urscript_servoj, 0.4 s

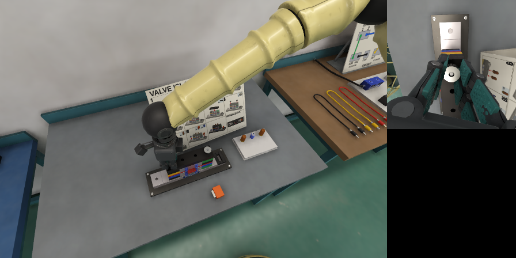R joints 124 37 43 107 -70 -60 19, 725 -197 990, 1 0 -100, 56 -83 1, 22. Torso joints 685. Base. Camera 527 -21 1544, 30 -49 -82, -85 -53 2
servoj([2.1581, 0.6476, 0.7468, 1.8704, -1.2167, -1.0437, 0.3394])
rq_move(206)
set_torso([0.685])
set_base([0.000, 0.000, 0.0000])

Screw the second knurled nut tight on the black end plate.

servoj([2.2216, 0.5822, 0.6387, 1.8707, -1.1277, -0.9538, 1.1657])
rq_move(255)
set_base([0.000, 0.000, -0.0002])
